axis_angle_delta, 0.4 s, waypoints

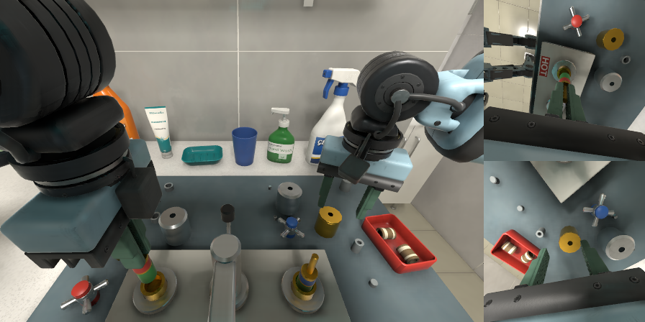R 469 -178 88, 0 0 -100, 42 91 0, 54. L 349 124 140, 0 0 -100, 100 1 0, 7. Base. Camera 221 0 361, 82 0 -58, 0 -100 0

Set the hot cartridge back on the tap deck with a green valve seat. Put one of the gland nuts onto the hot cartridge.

right position: 0.5 0.8 0.0; rotation: 0.01 0.00 1.00 25.1
left position: 0.0 0.0 0.0; gripper: 0.0
